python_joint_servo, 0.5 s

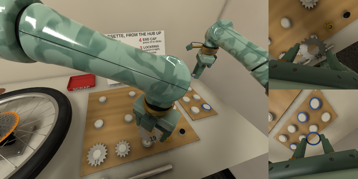R joints 92 58 -60 72 128 -135 1, 572 -472 125, 1 1 -100, 86 -50 0, 43. L joints 135 -10 -103 103 140 -81 76, 336 -109 124, 1 1 -100, -77 -64 -1, 79. Torso joints 211. Base. Head -14 43. Camera 205 -21 442, 71 -18 -68, -25 -97 0
right.servo_j([1.608, 1.020, -1.045, 1.259, 2.233, -2.349, 0.011])
right.gripper.move(0.043)
left.servo_j([2.355, -0.176, -1.801, 1.789, 2.448, -1.405, 1.328])
left.gripper.move(0.079)
torso.move(0.211)
base.move(0.000, 0.000, 0.000)
head.move(-0.248, 0.751)

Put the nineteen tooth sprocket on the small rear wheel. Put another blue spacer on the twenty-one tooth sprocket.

right.servo_j([1.609, 1.019, -1.043, 1.252, 2.231, -2.350, 0.005])
right.gripper.move(0.033)
left.servo_j([2.354, -0.179, -1.800, 1.783, 2.450, -1.408, 1.326])
left.gripper.move(0.070)
